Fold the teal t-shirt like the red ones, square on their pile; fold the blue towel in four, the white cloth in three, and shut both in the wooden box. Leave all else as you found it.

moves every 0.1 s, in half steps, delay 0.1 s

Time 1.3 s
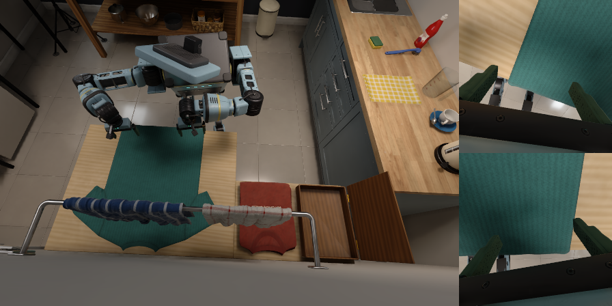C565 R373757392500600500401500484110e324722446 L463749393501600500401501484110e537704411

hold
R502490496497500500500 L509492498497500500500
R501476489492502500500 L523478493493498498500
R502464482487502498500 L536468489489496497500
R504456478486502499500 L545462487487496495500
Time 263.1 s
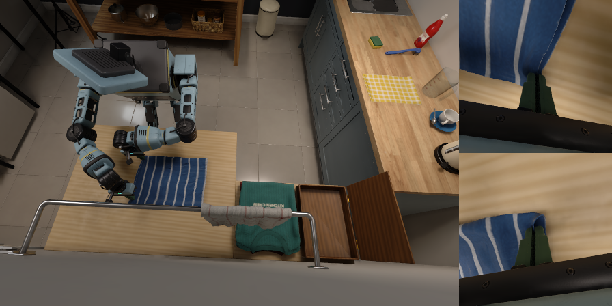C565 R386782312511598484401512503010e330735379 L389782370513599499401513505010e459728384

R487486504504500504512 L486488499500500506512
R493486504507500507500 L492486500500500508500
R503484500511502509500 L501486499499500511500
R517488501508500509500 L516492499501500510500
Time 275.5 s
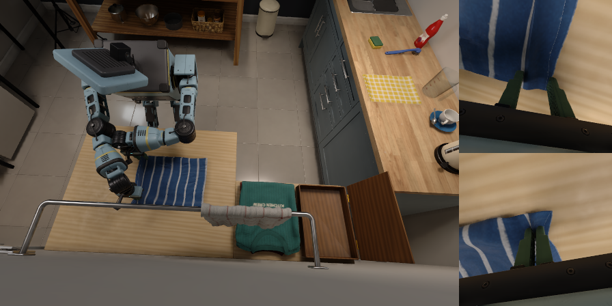C565 R392783312500600493400501505004e355728383 L390782370518598499402518504037e457729384

hold
R501504499497498494500 L499502499501500501500
R500498500495498488500 L499498496501500504500
R496496498490498482500 L499494487501500504500
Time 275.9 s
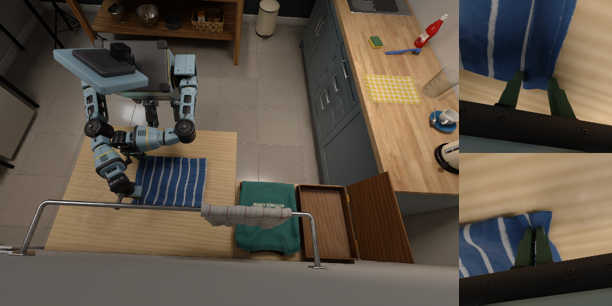C565 R393783312503600492400503504004e353729383 L390781370517599499402517504038e457729384

R497494500487498480495 L500494479501500504500
R496494501488496478500 L500500473501500507500
R496494501490496480500 L501506472500500508500
R497496500491496484500 L504510483500500508500
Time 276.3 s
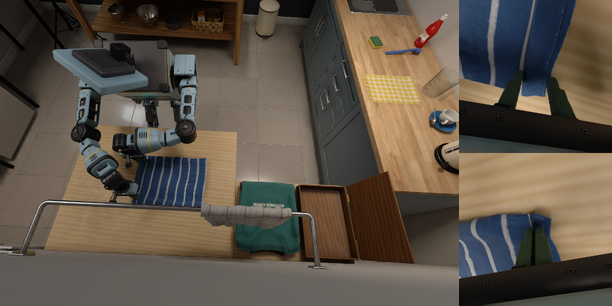C565 R392782312517597483402518502002e334735379 L390781365512599500401512505038e458730384

R499498501491498487500 L505510493
R500498500495498491500 L503506500
L501504501500500500500
hold
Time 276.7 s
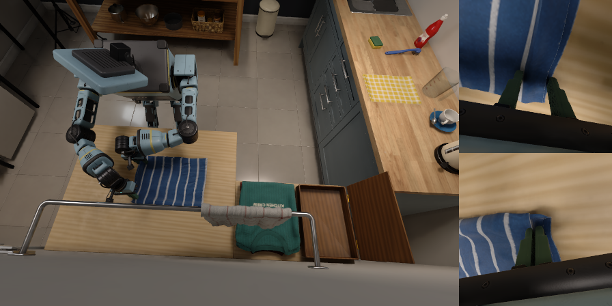C565 R391781312525594479403526499002e326739380 L390782363509600500401509505038e460731384

hold
hold
hold
L501506501
hold
hold
hold
L501504501
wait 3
B499500500
B498500500
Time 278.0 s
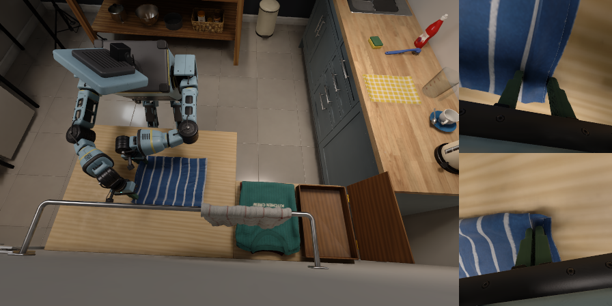C565 R391781312525594479403526499002e326739380 L390782363509600500400509505038e461731384

L501504501 B497500500
B496501500
B494501500
B493501500
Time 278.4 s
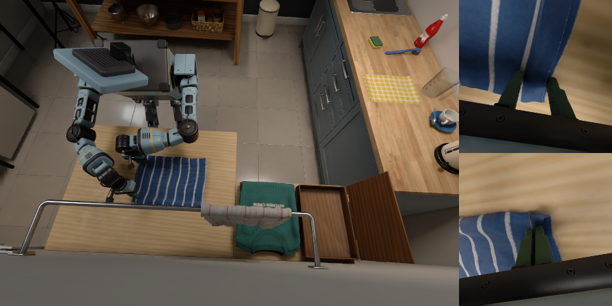C565 R392781313525594479403526499002e326739381 L391782365509600500400509505038e461731385

B492500500
B492500500
B491501500
B489501500
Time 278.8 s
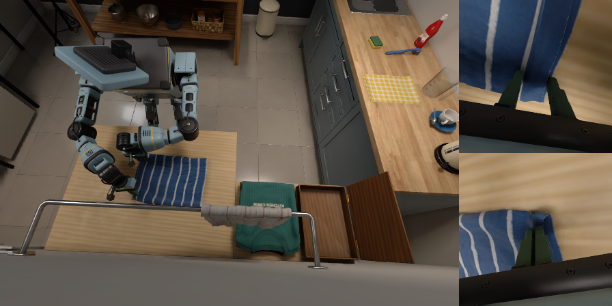C565 R392781317525594479403526499002e326739384 L391782368509600500400509505038e461731389

B488501500
B488501500
B487501500
B486501500
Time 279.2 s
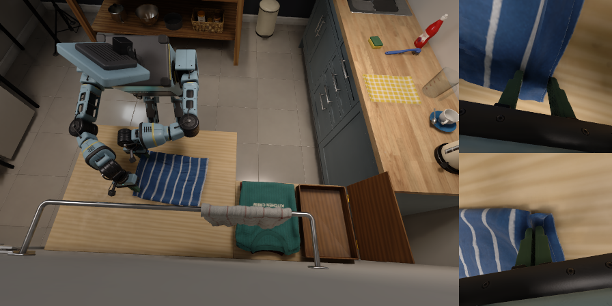C565 R392781322525594479403526499002e326739389 L391782373509600499400509505038e461731394

B485501500
B485502500
B485502500
B484501500
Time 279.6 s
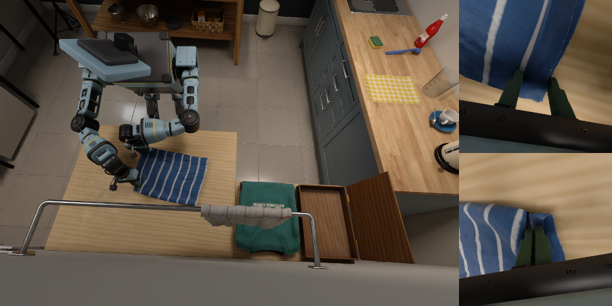C565 R392781329525594479403526499002e327739395 L391782380509600499400509505038e461731400

B483501500
B483501500
B483502500
B483502500
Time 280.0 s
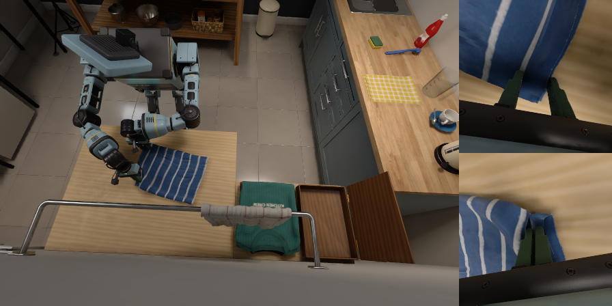C565 R392781336525594479403526499002e327739402 L391782387509600499400509505038e462731407

B483501500
B483501500
B483502500
B483502500
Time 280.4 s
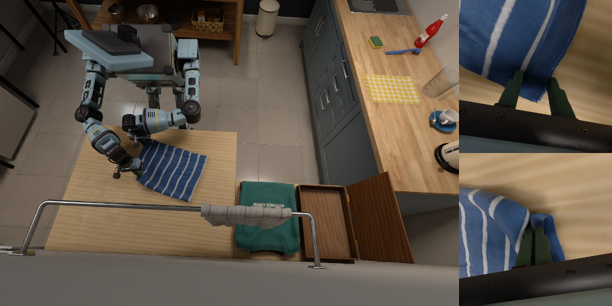C565 R393781343525594479403526499002e327739410 L392782394509600499400509505038e462731414

B483501500
B484501500
B484501500
B485501500
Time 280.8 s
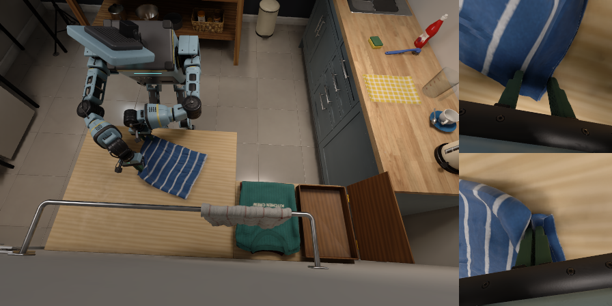C565 R393781350525594479403526499002e328739417 L392782402509600499400509505038e462731422

B485502500
B486502500
B487501500
B487501500
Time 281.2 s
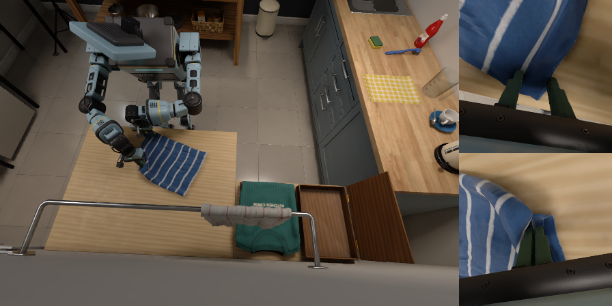C565 R393781356525594479403526499002e328739424 L393782407509600499400509505038e463731428

B488501499
B489501499
B490501500
B491501501
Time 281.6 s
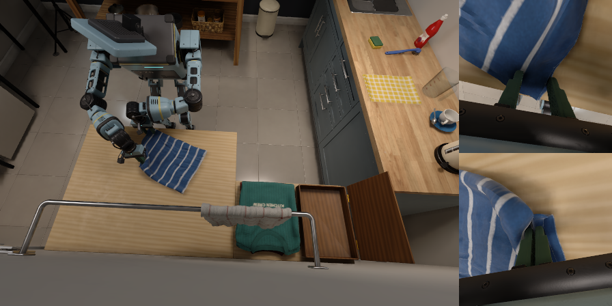C565 R393781362525594479403526499002e328739429 L393782413509600499400509505038e463731433

B492500500
B493500500
B494501500
B495501500
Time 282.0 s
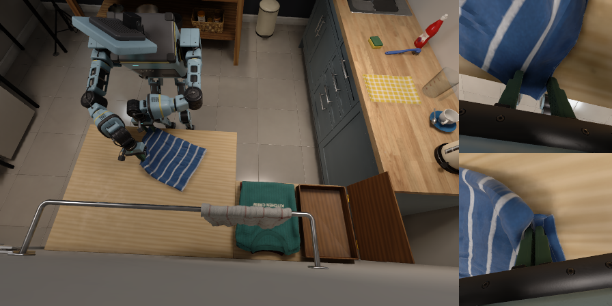C565 R394781365525594479403526499002e328739432 L393782416509600499400509505038e463731437

B496500500
hold
hold
hold
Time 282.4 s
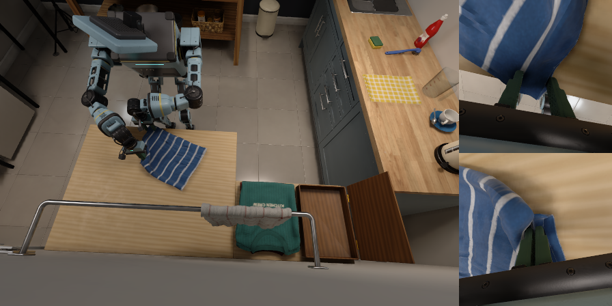C565 R394781367525594479403526499002e328739434 L393782418509600499400509505038e463731439

hold
hold
R500500503 L500500503500500500500
R500500506 L501500507
R500500508 L501502510501500501500
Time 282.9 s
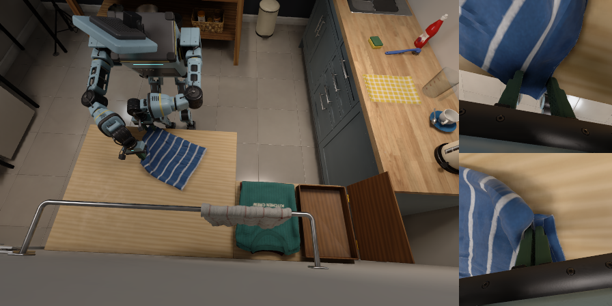C565 R394781367525594479403526499002e328739434 L393782418509600500400509505038e463731438

R500500508 L499502511
R502500509 L501500510500500503500
R501502507 L501500510
R501500507 L501502510
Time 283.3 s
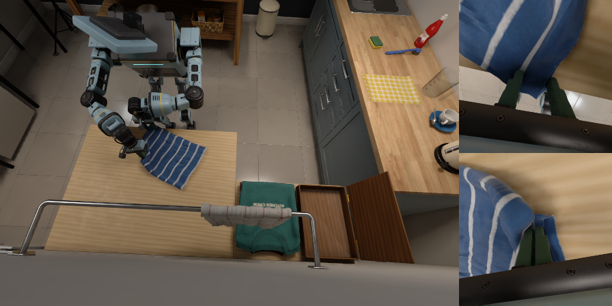C565 R394781368525594479403526499002e327740434 L393782420507600500400507505038e465732439

R500500508 L500502508500498500500
L500500506
hold
hold
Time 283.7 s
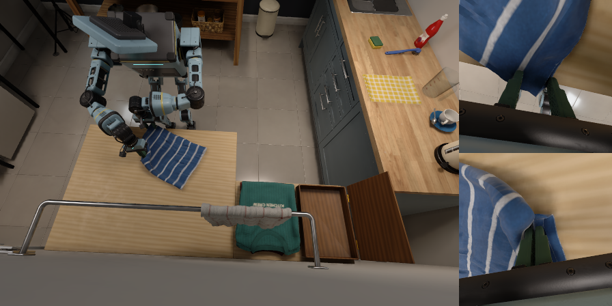C565 R394781370525594479403525499002e325740434 L393782422507600500400507504038e465732439

R501500499499500499500 L497496503500502497500
R500500500499500496500 L494490503500502492508
R500500500499500496500 L493486507499502482500
R500500500499498496500 L494488511500502476512e449464495
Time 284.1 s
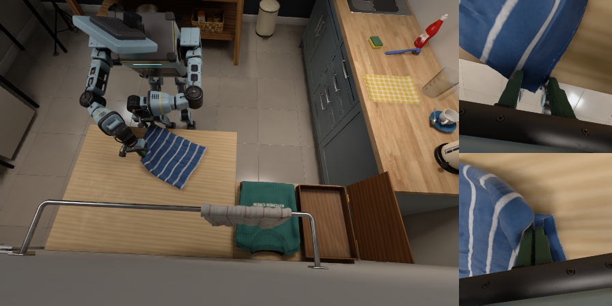C565 R394781370526594478404527499002e325741434 L393781422509600500401509505038e463731438

R500498500497498497500 L494496514500500473500e446454497
R500498500497500497500 L494502514499500472500e445454502
R500498500499500496500 L495506513499500472500e442462504
R500500500499500496500 L498510507497500473500e442466507
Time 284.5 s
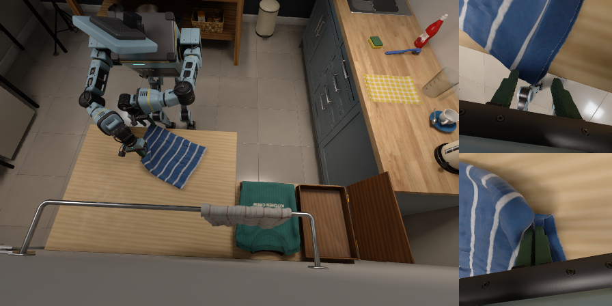C565 R394781370529593477404529498002e323742435 L391780425529596499404529505050e452723438

R500500500499500496500 L500516503498500474500e446476509
R500498500497500497500 L501516501498500477500e449482509
R500502500497498497500 L501516501499500484500e466492507
R501496499497498497500 L500510500499500493500
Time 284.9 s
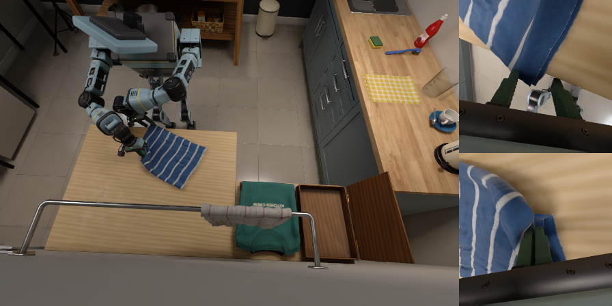C565 R394781370531592476405532497002e322743435 L391783426547588498412547504050e440717440

R500498500499500496500 L500508500
hold
R500502500500500500500
hold
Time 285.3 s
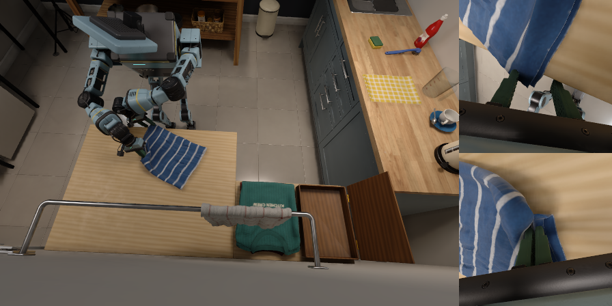C565 R394780370534591475406534496002e320744435 L391785426550587497413550504050e438717440

L501500499500500500494
L504502499
L508502500501500499493
L510502499
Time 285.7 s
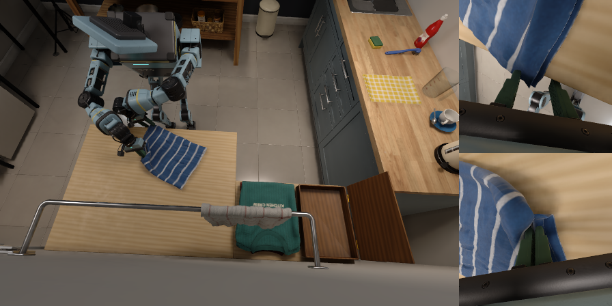C565 R394781370533591475406533496002e321743435 L392785425550587497413550504038e438717440

L510502499500500500493
L508502500
L507500499500500500493
L507498499
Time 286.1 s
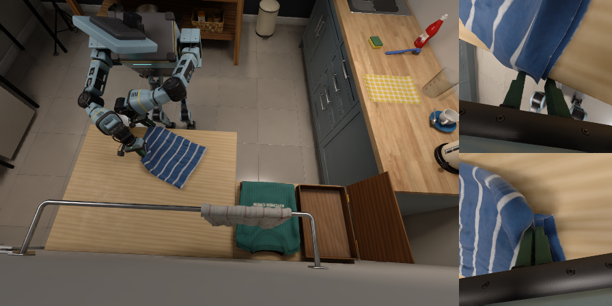C565 R394781370533591475406533496002e321743435 L394785426550587498413550504025e440717440

L507496499500500500490
L506496500500500500490
L506498500500500500493
L506496500500500500493e506490500
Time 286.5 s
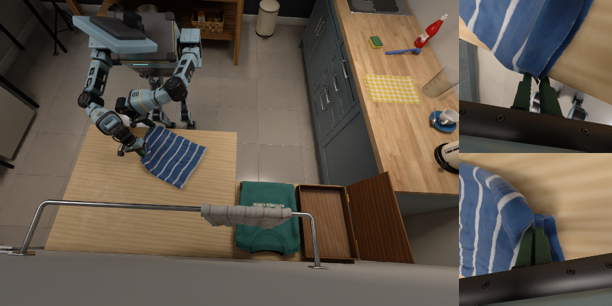C565 R394781370533591475406533496002e321743435 L395785425550587498413550504008e442717439

L507496496e504482502
Le501488501
L501500499500500500495
hold
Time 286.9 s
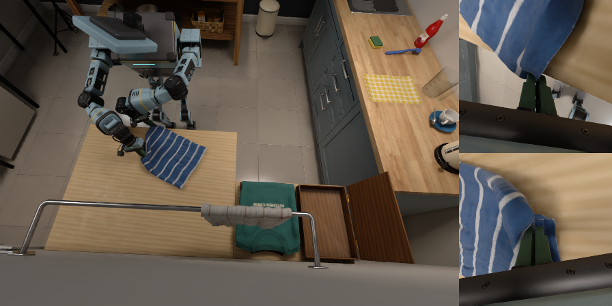C565 R394780370533591475406533496002e321743435 L396784425550587498413550504003e442715440

L500500500
hold
hold
R500492497 L500490500500502506500
R500484497 L499480501500502508500
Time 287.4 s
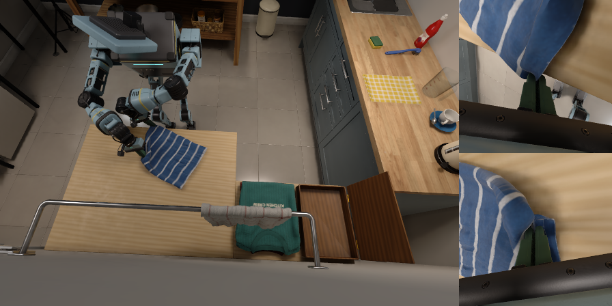C565 R394781370533591475406533496002e321743435 L396784425550587498414550504003e442715440

R503480497497500500500 L499472501501500510500
R503480497 L498470504499500511500
R503476494497500500500 L499464501499500514500
R503472494496500501500 L499462501501500516500
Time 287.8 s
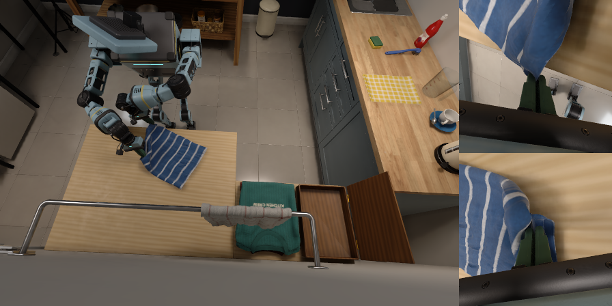C565 R394776369533591474406533496002e321742435 L396778426542590497410543505003e447712439

R504470496494500500500 L500460503502500517500e535474503
R504470496494500500500 L501460501502500520500
R506470495494500500500 L501458501502500526500
R509468495494500500500 L503458500502500526500
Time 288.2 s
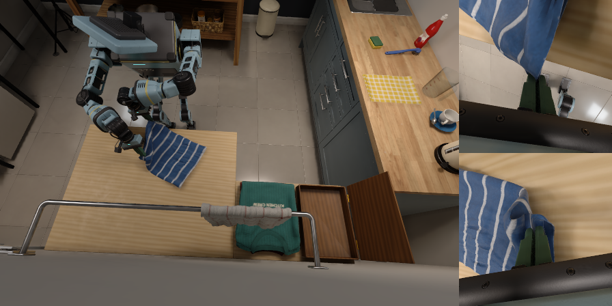C565 R395770368533590471406533495002e322739434 L396769426529596498405529505003e454707440

R510472496493500501500 L506458500502500526500
R510472496 L506458500502500526500
R510472496494500500500 L508462500502500523500
R507474496494500500500 L510464502503500521500
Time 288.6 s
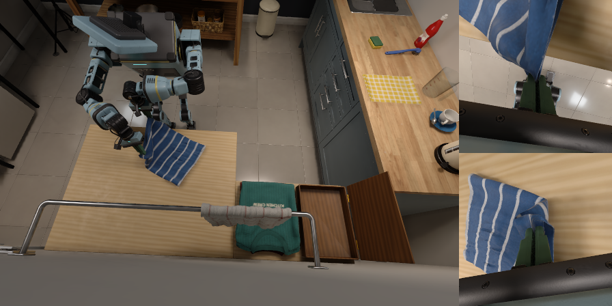C565 R397763367533589468406532493002e323736434 L397760426511599499401511506003e467705441

R509478498494500500500 L508466500503500521500
R509478498494500500500e503482497 L508468500502500520500
R507482496496500501500 L508474500501500516500
R506486497496502501500 L507478502501500513500
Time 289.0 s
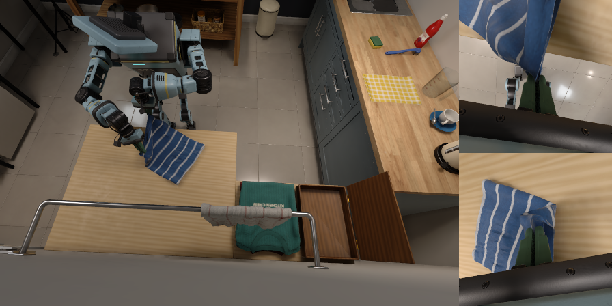C565 R399758367533588465406532492002e324733433 L399753426495600500400495506003e476705443

R503494497 L503488503501500507500
R500498497 L501496501
hold
hold
hold
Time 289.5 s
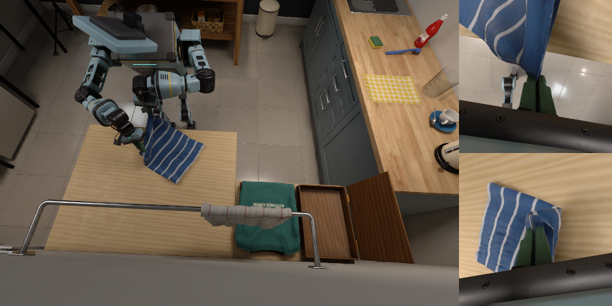C565 R400757367532587463406532492002e325731433 L400751426491600500401491505003e480705444

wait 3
R499490499497500500500 L500490500501500504500
R499478499493498498500 L500478500501500510500
R499470499492498497500 L503470500501500513500e522492510
R500468500493498498500 L504468499502500514500
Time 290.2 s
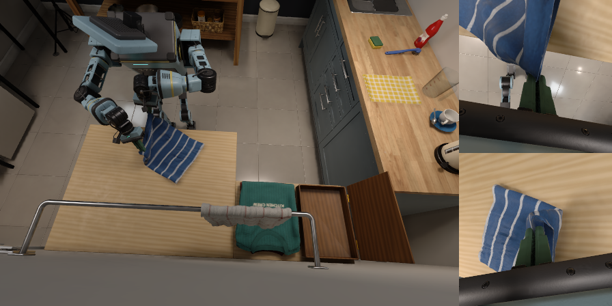C565 R400753367534586461406533491002e324730433 L400748425486599500401486505003e482705445

R500464500492498497500 L503462497501500516500
R500462500492498497500 L503462497502500517500
R499458501492498497500 L504458499502500517500
R500454500492498497500 L504454499502500520500
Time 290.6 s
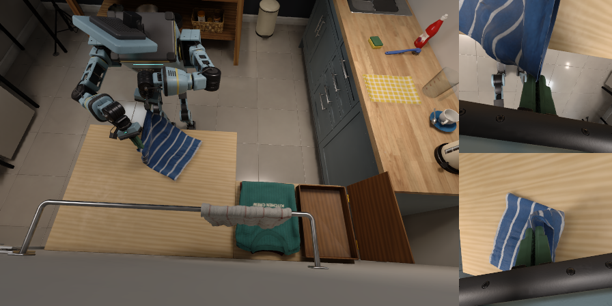C565 R400745368536583457407534487002e323728433 L401739425474597502404474505003e487704447

R500452500490498495500 L504450499500500521500
R503450500490498495500 L504450499502500520500
R503448500492496494500 L504448499502500520500
R503446500493496495500 L504446499500500521500e523494514
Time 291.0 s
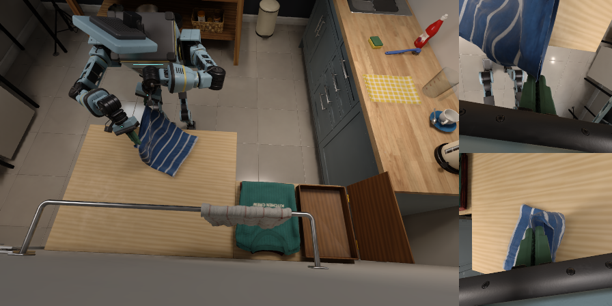C565 R401734368539579452408536484002e321724433 L402729425460592503408460505003e492705449

R501446499490498495500 L504444499500500521500
R503442500490498495500e493474504 L504440499502500523500
R500444500490496495500e494474503 L503440500500500524500
R500442500490496495500e497476503 L503440500500500524500
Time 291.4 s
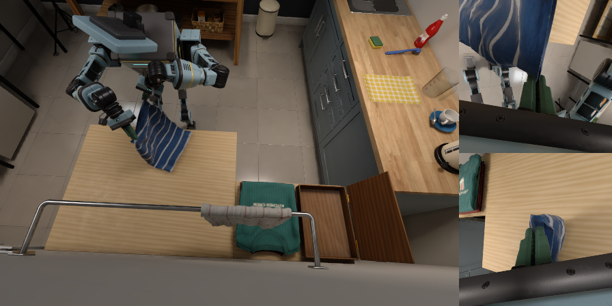C565 R401723368543574448410538479002e321720433 L403716425446584503416446504003e496704451

R501442501490496495500e501476501 L500440500500500521500
R503440500492496497500e503472503 L499440501501500518500e503496503
R500442500492498497500 L499440501501500516500e501490504
R499442501492498497500 L497440500502500514500
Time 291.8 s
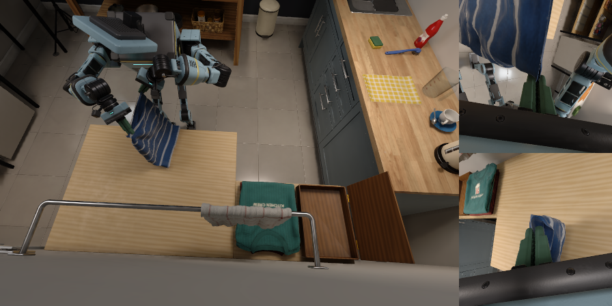C565 R401710368547569445412539474002e321714434 L403703425434575503425434504003e498704453

R499444501492496497500 L497440500502500514500
R499444501494496497500 L497440500499500514500
R497444500494498497500 L499442501499500514500
R497444500492498497500 L499442501501500513500
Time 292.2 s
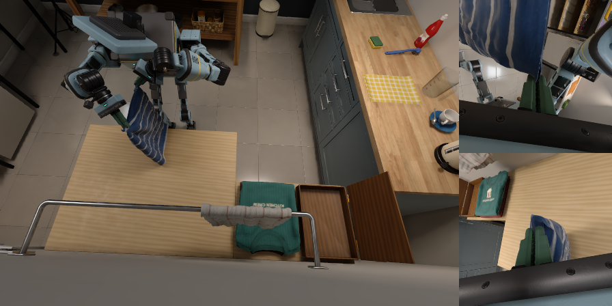C565 R401699368549566443413540471002e322708435 L402692425427569504431427504003e497701453

R496448501492498497500 L499446501501500513500
R496450501494498497500 L499446501501500513500
R497452500494496497500 L499450501501500513500e496482504
R497454500493496498500 L499452501501500510500
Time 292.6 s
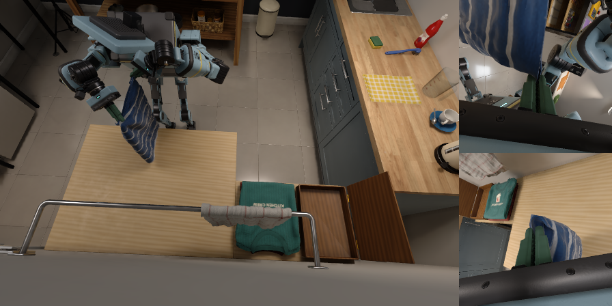C565 R400686369552561441415540467002e324702436 L402679425421561505440420503003e495698453

R496456501493498498500 L499454501501500510500
R496460501 L499456501501500510500
R496464498496498498500 L499460501501500510500
R497466500494498497500 L500462503500500508500
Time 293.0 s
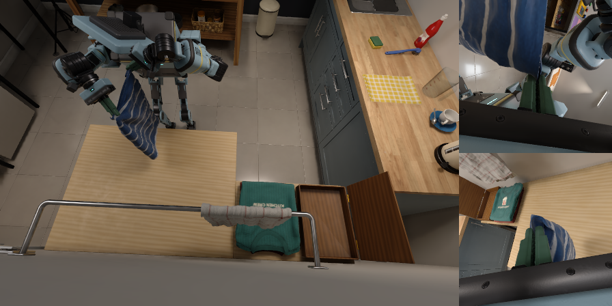C565 R399677369554559440416540464002e325697438 L401669425416555505445416502003e493694453

R497468500494498497500 L500466503500500508500
R497472500 L500472503500500506500
R499486499 L499482501
R499496499 L499492501500500503500
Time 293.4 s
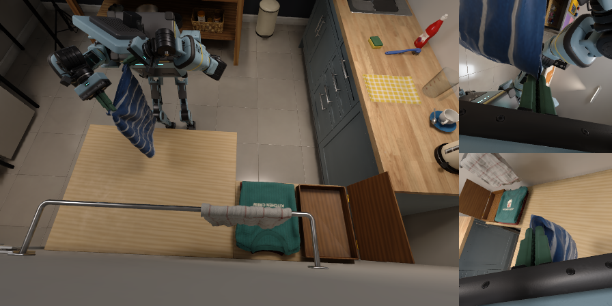C565 R399670369556556439417541462002e327694439 L401662425414551505449414503003e491692453

L500500500
hold
hold
hold
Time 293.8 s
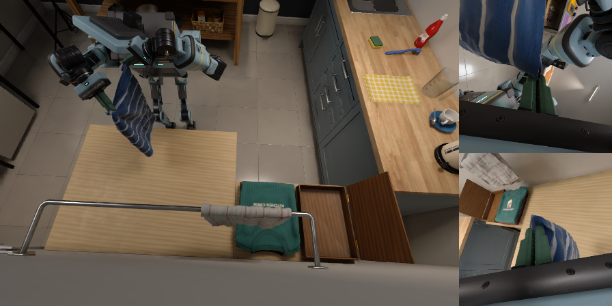C565 R399670369556556439417541462002e327693439 L401662425413550505450413502003e491692453

hold
hold
hold
hold
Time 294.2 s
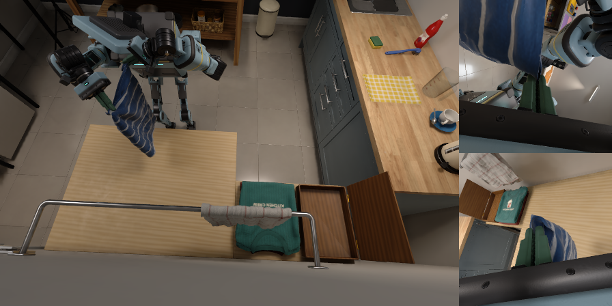C565 R399670369556556439417541462002e327693439 L401662425413550505450413502003e491692453

hold
hold
hold
hold
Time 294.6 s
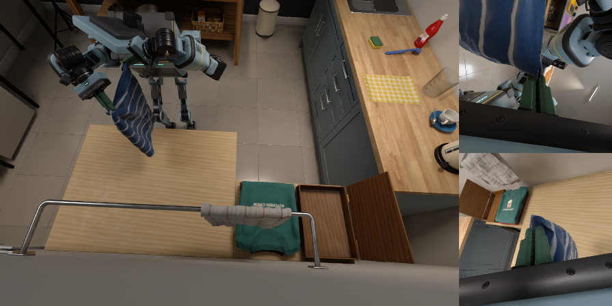C565 R399670369556556439417541462002e327693439 L401662425413550505450413502003e491692453

hold
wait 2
B501502500
B502504500
B504508501
